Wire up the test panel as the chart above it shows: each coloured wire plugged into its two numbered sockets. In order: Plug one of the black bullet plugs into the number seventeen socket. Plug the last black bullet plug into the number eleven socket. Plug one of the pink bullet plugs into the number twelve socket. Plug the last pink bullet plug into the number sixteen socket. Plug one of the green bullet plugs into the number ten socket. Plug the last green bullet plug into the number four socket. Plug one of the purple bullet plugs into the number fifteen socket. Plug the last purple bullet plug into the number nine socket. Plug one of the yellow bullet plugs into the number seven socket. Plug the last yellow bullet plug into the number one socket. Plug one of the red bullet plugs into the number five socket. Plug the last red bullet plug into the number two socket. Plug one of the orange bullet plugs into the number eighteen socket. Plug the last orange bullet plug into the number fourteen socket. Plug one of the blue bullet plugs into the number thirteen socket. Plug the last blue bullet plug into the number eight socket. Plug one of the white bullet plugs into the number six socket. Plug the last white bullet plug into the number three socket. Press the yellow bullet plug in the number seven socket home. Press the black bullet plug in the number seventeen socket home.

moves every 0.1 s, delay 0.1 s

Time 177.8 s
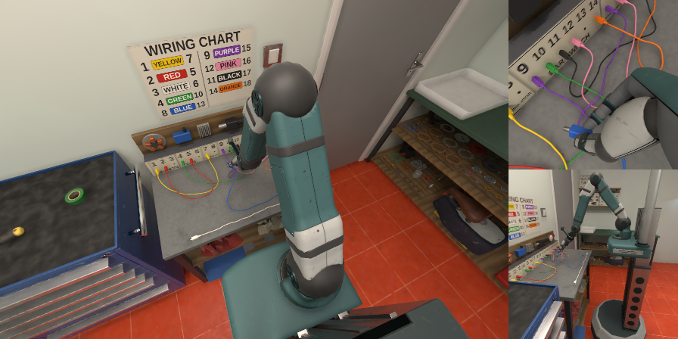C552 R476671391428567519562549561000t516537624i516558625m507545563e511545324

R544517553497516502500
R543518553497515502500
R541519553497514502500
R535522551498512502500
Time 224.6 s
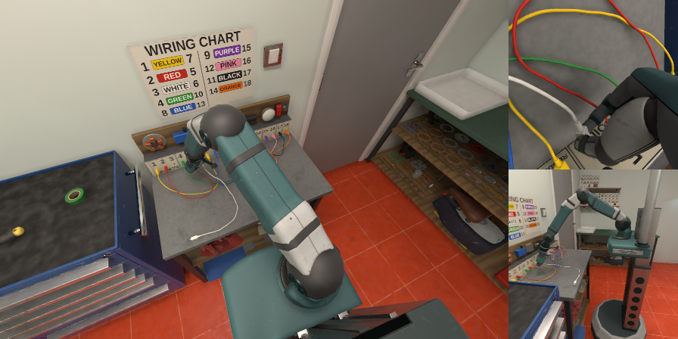C552 R435688405520568571424556468001t515535624i516556625m506545563e483569332

Rt503517494
Rt503515495i502487495
Rt503509497i501493497m500500499
Rt502507498i501494498
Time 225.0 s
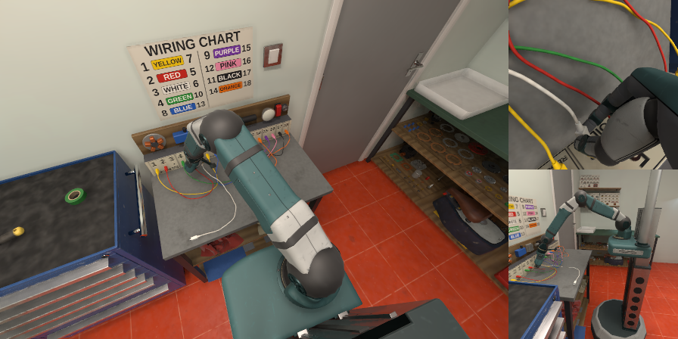C552 R434691407520568571423556468001t515535624i516556625m506545563e482573335

R499501502
R496501508
R495501511
R496500511500500500500
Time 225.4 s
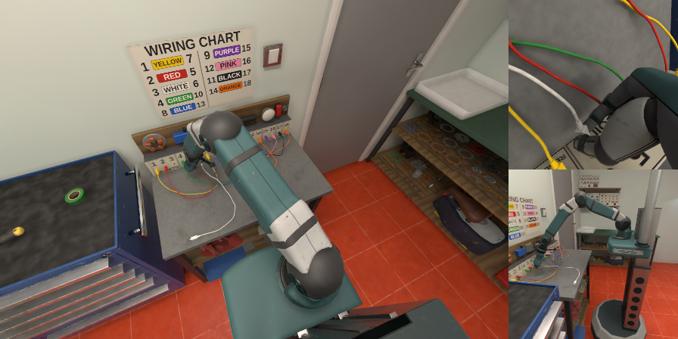C552 R433691409520568571423556468001t516535624i516557625m506545562e481575335

R497500508t500506498i501491497
R497500506
R498500505
R499500504500500500500
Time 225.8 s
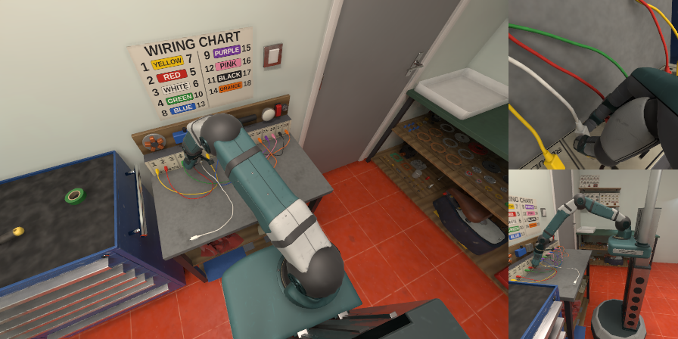C552 R431691412520568571423556468002t516534624i516557625m506545562e481578336

R500500502502499500500
R500501501505496502500t500509498i501490497
R500501500507495502500t500511497i502489496
Rt500513496i502487495
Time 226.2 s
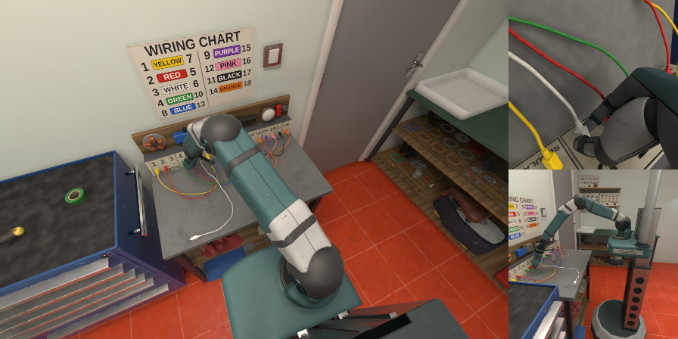C552 R431691413517565574424556468002t516534624i516556625m506545562e481577337

Rt501515495i503485494
Rt501517494i503484493
Ri503483493
R500500502t502524490i504476489m500500501
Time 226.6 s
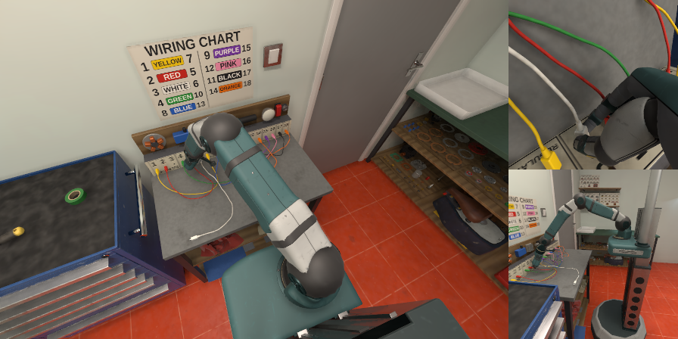C552 R431691413515563576424557468001t516534624i517556625m506545562e481577336

R499500503t503529487i506471485
R499499505t503530487
R499499505i506471484
R499499506t503530486
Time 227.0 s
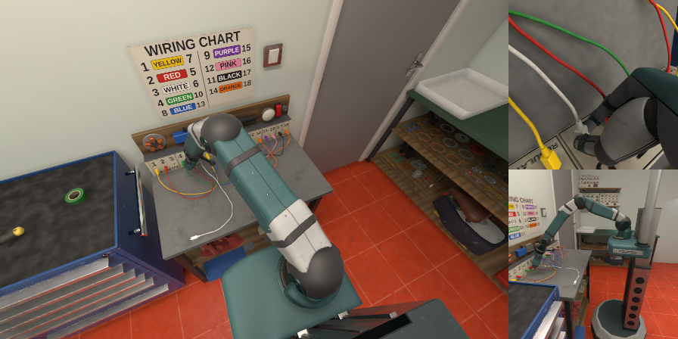C552 R431691413516563576424557468000t516535624i516555625m506545563e481577337

R499499509
R498498512
R496498514
R496499514
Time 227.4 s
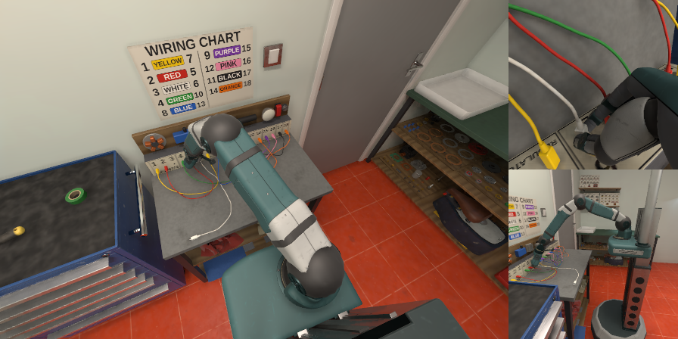C552 R430691416516563576424557468000t517536624i517556625m506545563e481578337

R498499511501500501500
hold
hold
R499500505t500517494i503482493
R500500502t500501500i500498500
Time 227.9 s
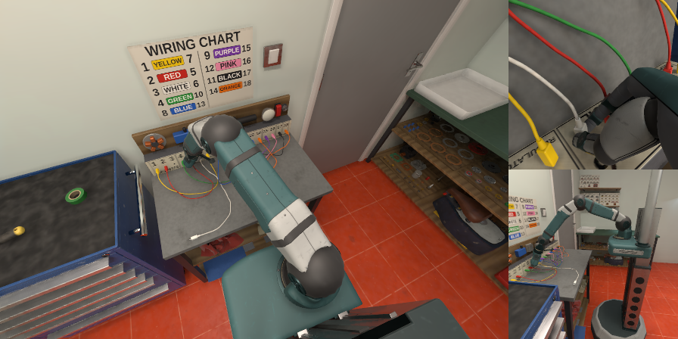C552 R430691416516563576424557468000t519536623i517556625m506545563e481579338

R500501500t500498500i499502500
R500500498500499500500t500496500i499503500
R500492492i499503499
R500483483500500501500t500498500
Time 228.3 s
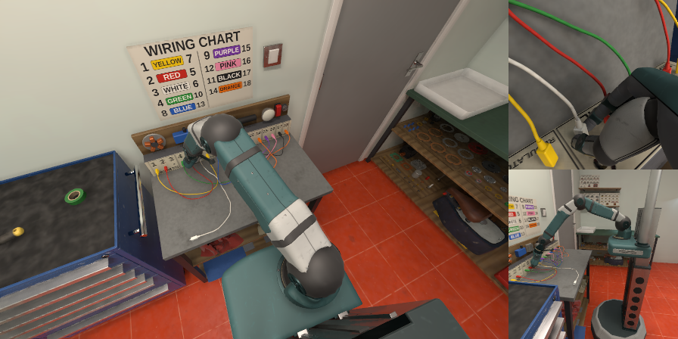C552 R430691415515563576424557468003t519533624i517558626m506545563e481578337

R502480472497508506500
R503484463493518512500t498499500i499502500m500500503
R505490460490526517500t497499500i499502500m500499506
R507494461488530520500i499502500m500499504
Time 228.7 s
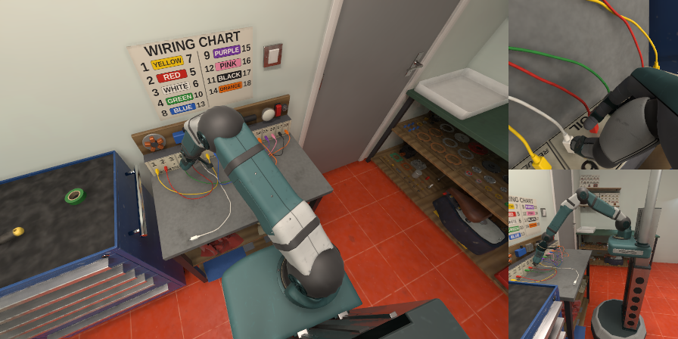C552 R430684404518568572416549475006t518532624i516561625m506545564e482568331

R507496462486532521500m500499506
R507497464486532521500m500501504
R507499464486531521500
R508499464485530521500m500500502
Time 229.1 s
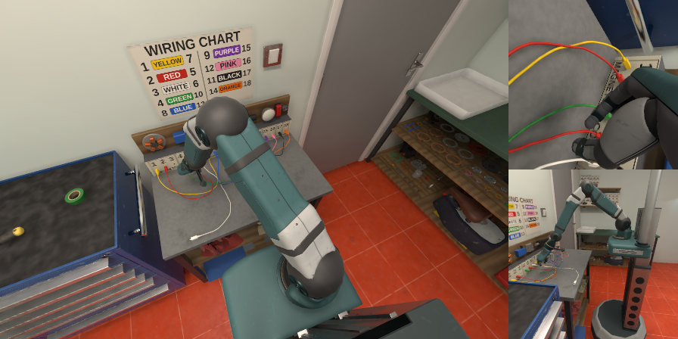C552 R433682387522585548402519510008t516531624i515563625m507544570e485559325

R508499464485530521500m500500502
R509500465484530522500
R510502464484529522500m500500502
R510503462483529523500
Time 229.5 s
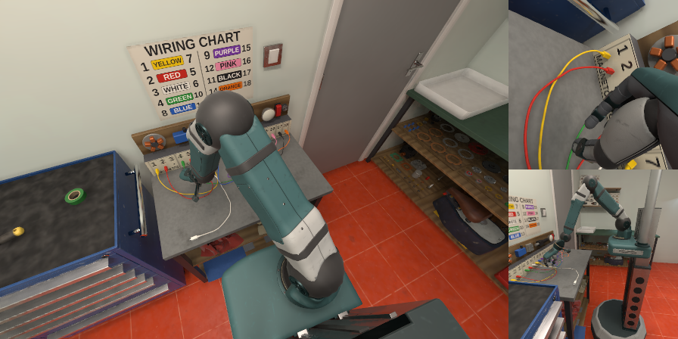C552 R437683370505598518416494555008t516531624i515563625m507544573e487552319

R510504459483528523500
R512506456482527523500m500499501
R513510451481525523500
R513514447480523523500
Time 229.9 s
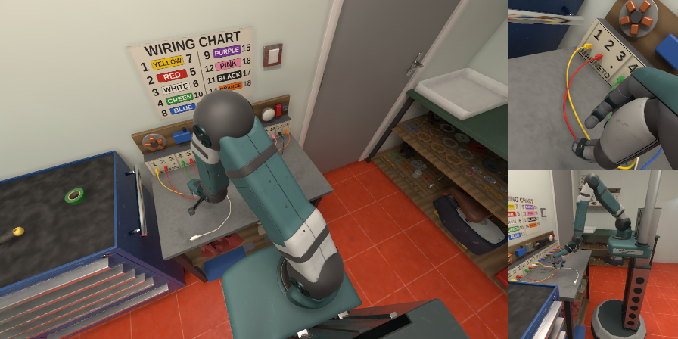C552 R440684354479598500443488581008t516531624i515563625m507544574e486551317

R512518446483517519500
R511520450486510515500
R508519459491504509500
R505516469495500504500
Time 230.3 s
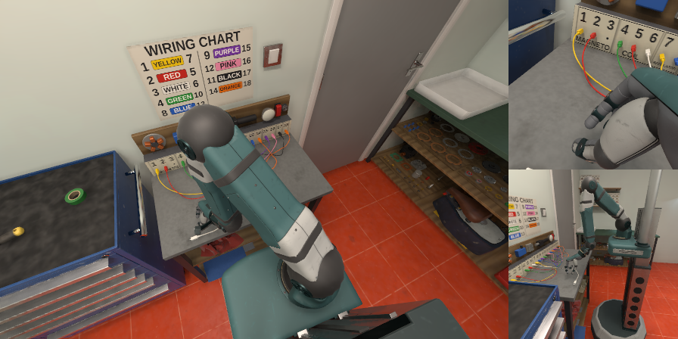C552 R444690332451586486468497595007t516531624i515563625m507543575e477559317

R502510483498498502500
R500504493
hold
hold
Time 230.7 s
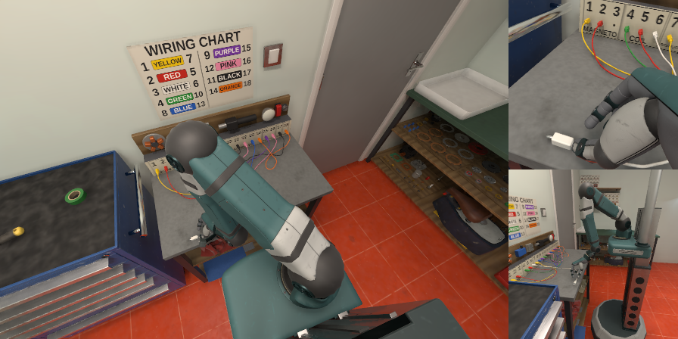C552 R445695324448583482468500595007t516531624i515563625m507543575e471566316

R495503497500498499500
R490507495500496498500
R490511494501495498500
R492513496
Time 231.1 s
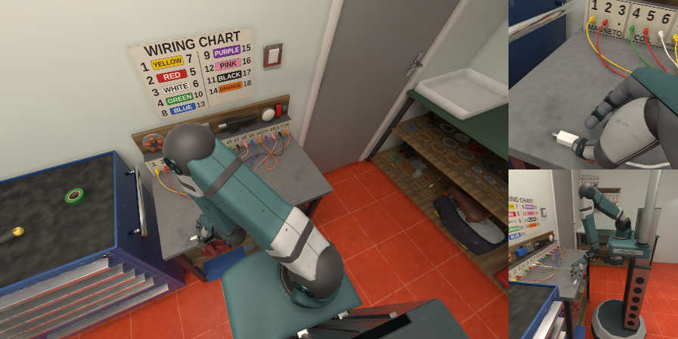C552 R443696323449584481465500594007t516531624i515563625m507543575e470567315

R495511498500498499500
R498509498
hold
Rt499499500
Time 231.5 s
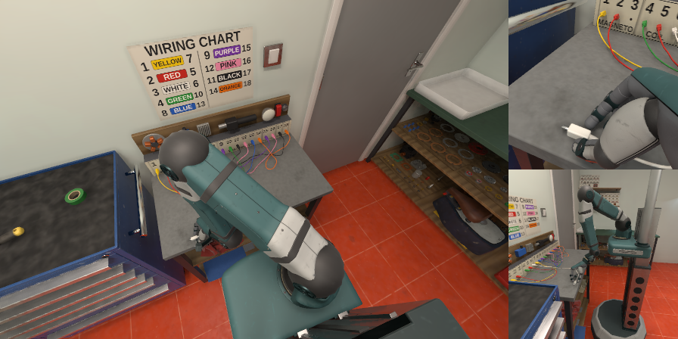C552 R441700321451585480462500592007t516531624i515563625m507543575e467571315

Rt500503499i501496499m500500498
Rt500508498i501491498m500500497
Rt500513497i502487496
R500501500t500514496i502487495m500500497
R500500500i502488496m500500497
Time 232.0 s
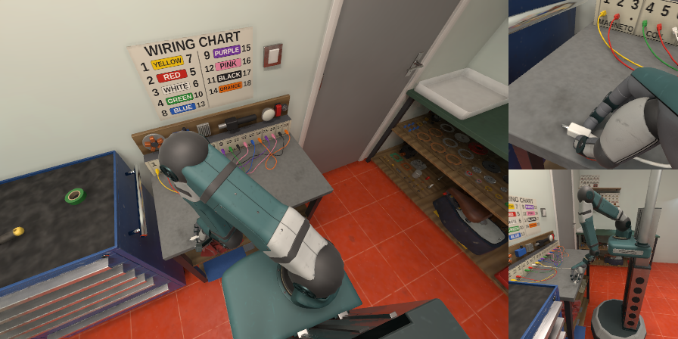C552 R441701321451585479462500592001t517535623i516558624m507543572e466571315

Rt500513496i502487496m500500497
Rm500500497
Rt500508498i501492498m500500497
Rt500506498i501494498m500500497
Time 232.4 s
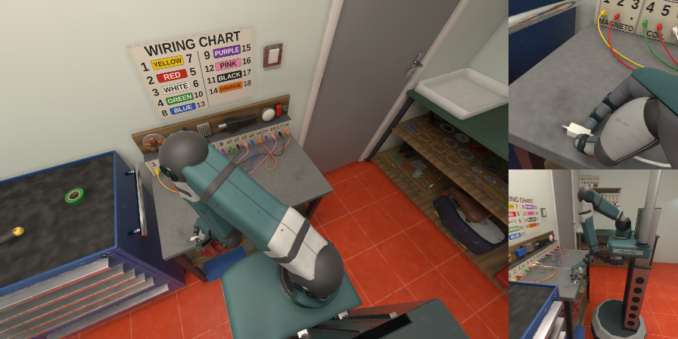C552 R441700321451585479462501592000t517536623i516557624m507544568e467571315

Rt499505499i500496499m500500497
Rt500507498i501494498m500500497
Rt500509497i501492497m500500497
R500499500t500511496i501490496m500501498
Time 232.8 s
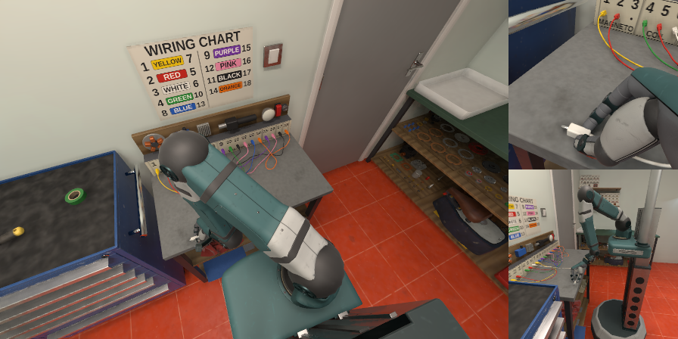C552 R441700321451585479462501592001t516535623i516558625m507544565e467571315

R500493500t501512496i502488495
R500485502500501501500t501510497i502490496m500501499
R497478508496506503500t500504499i501495499
R493476516491512505500i500497499
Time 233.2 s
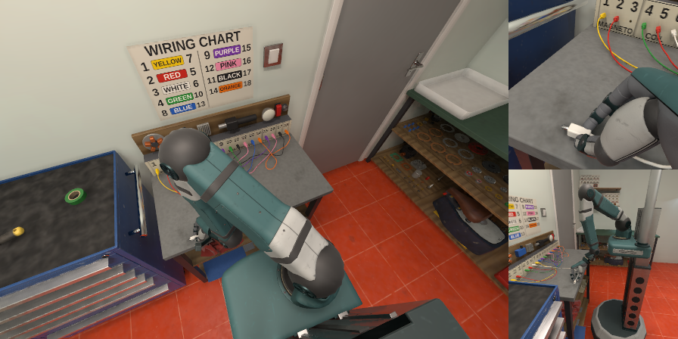C552 R441697321451585479462500593000t516536623i516558624m507545563e468568314

R488481528485520508500t500504499
R484488537481526511500t500507498i501493498
R483493542479529513500t501509498i502491497
R483495544479530514500t501510497i502489497
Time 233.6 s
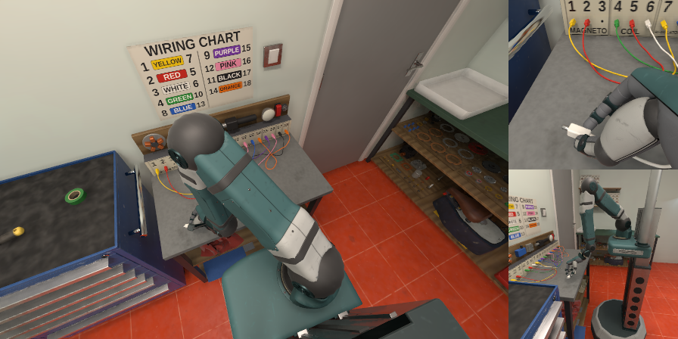C552 R435689332436574479487516598001t516535623i516558625m507545563e475560315

R483496544478530514500t501512496i502488495
R482497545478530515500t501513496i502486495
R482498545479530515500t501515495i502485494
R482498546479530515500
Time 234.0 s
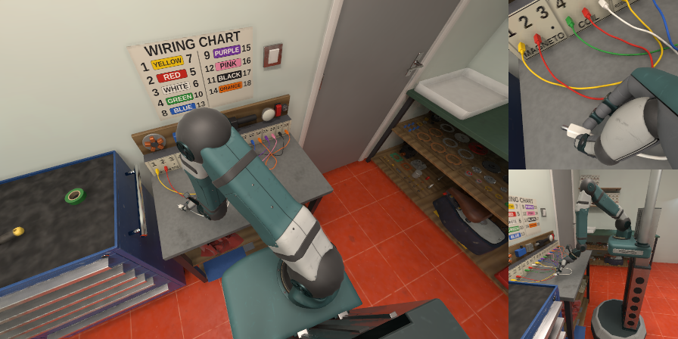C552 R427687350416553491521547586000t516536624i516558625m507545563e477561319

R481498546479530515500t502516494i503484494
R481499546479530516500i503484494
R480500547479530516500
R479502547480530515500
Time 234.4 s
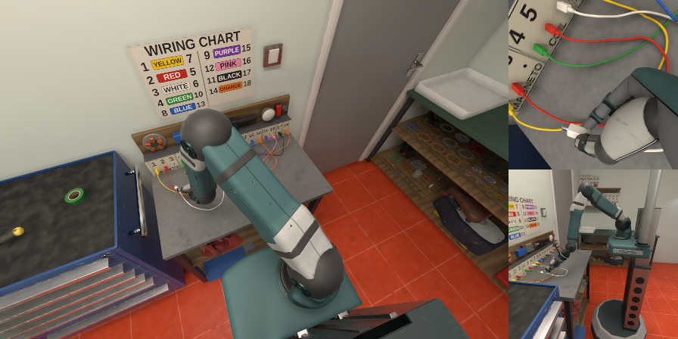C552 R418686369408534517538576553000t516536623i517558625m507545563e477564323

R479507546482526514500
R481512543486522511500
R486516534492513506500
R491516523497506502500
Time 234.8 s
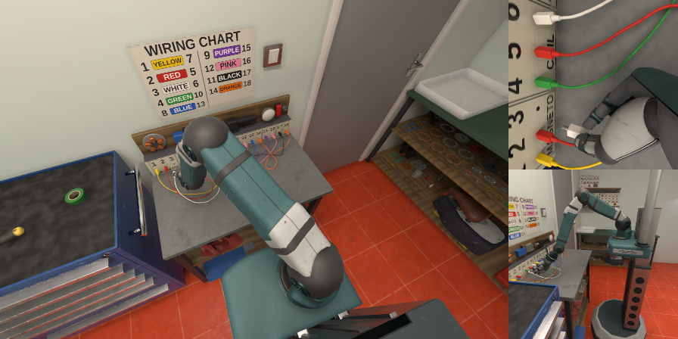C552 R408689391414523546534593515000t516537623i517558625m507545563e474576329

R496511511
R500504504
Rt500510497i501489496
Rt500505499i500493498
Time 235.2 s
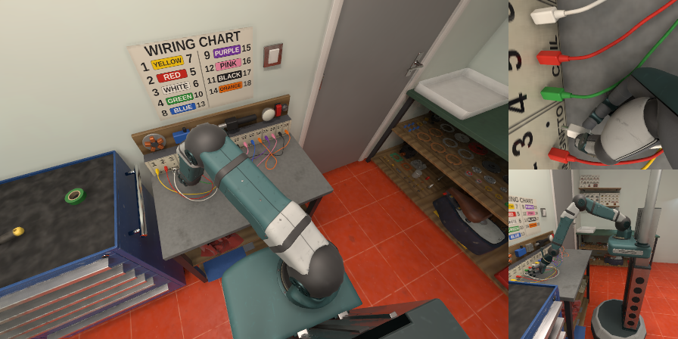C552 R406693395415524548533593513000t516537623i517558625m507545563e473580330

R500500501
R497501505501500500500t500506498
R495501509t500507498
R496501509
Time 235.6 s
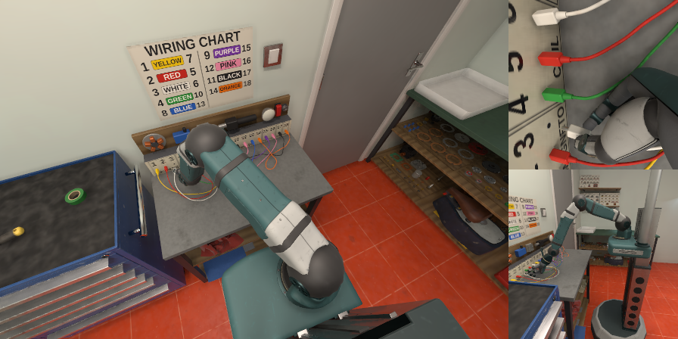C552 R406693396415523548533593514001t515535624i516558625m507545563e473580331

R497500508501500499500
R497500506
R497500506
R498500504
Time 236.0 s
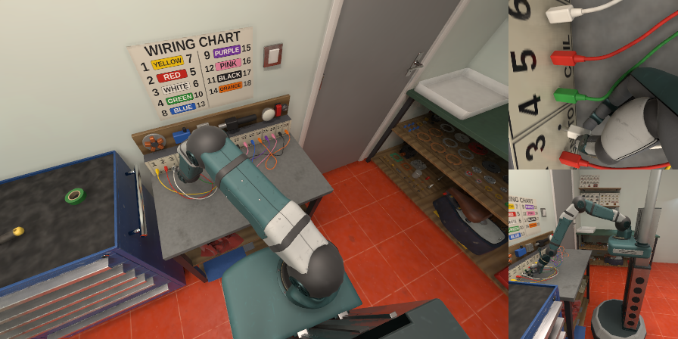C552 R405693399415523548534593515001t515536624i516558625m507545563e473582332

R499499503
R500498503500501501500t502509497i502491497
R501497503500502502500t502511497i502489496
R502497503500503503500t502512496i502487495
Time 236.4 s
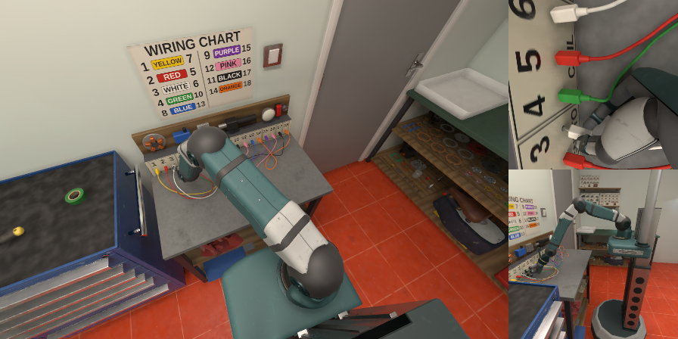C552 R404693401416523549533593514000t514536624i516558625m507545563e473583332

R503497503500503504500t502514496i502485495
R502498503500503504500t503515495i503484494
R501499502500503504500t503516494i503483493
Rt503516494i503482493
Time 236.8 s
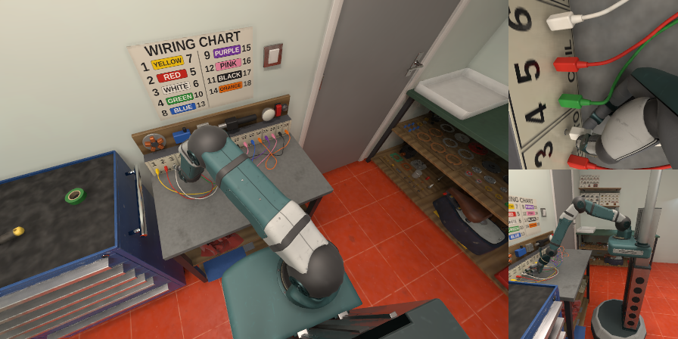C552 R406692401417519552530595513000t514537624i516558625m507545563e473583333

hold
hold
R498497503t504524489i505474488
R497496504t505528487i506470485
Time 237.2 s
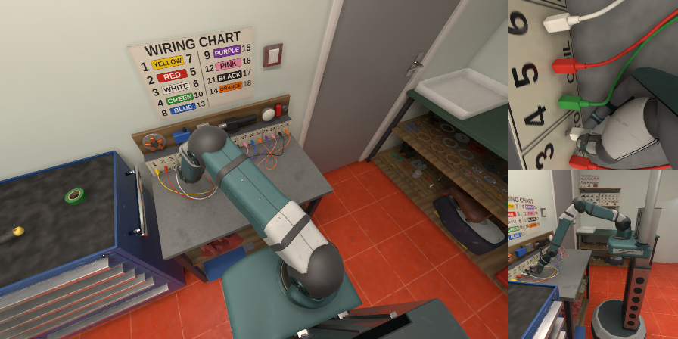C552 R406692401417518553528595512000t514537624i516558625m507545563e473583333

R497495505t505529487
R496495506
R495494508
R494494510501500500500
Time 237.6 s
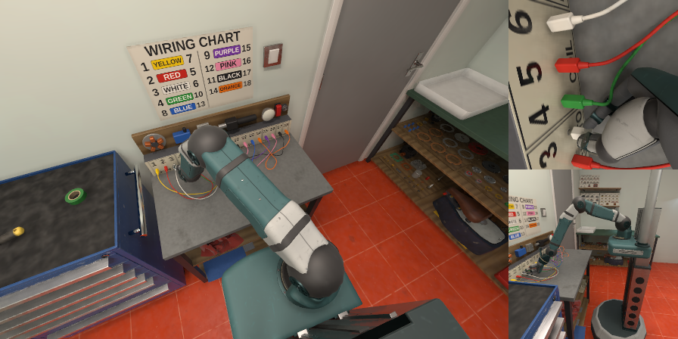C552 R405692402417519553529595512000t513539623i516559625m507545563e473582333

R493494512
R492495514t506528486i506468484
R493496511
hold
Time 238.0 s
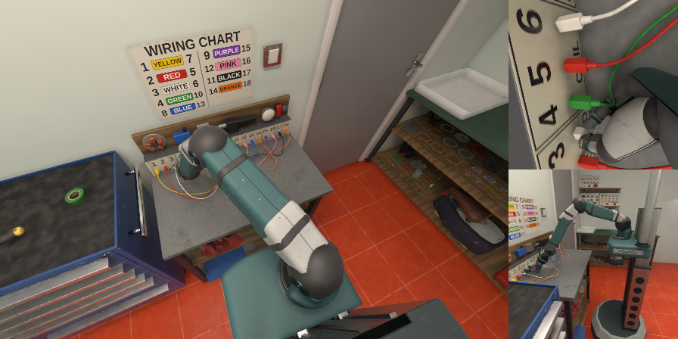C552 R404691404417520553530595511000t511540623i516559626m507545563e473583334

hold
R496498505t507527488i506468484
R498499502t506518492i504476489m500500502
R499499501t505501499i501493497m499499507
R501498499t504490501i499505499
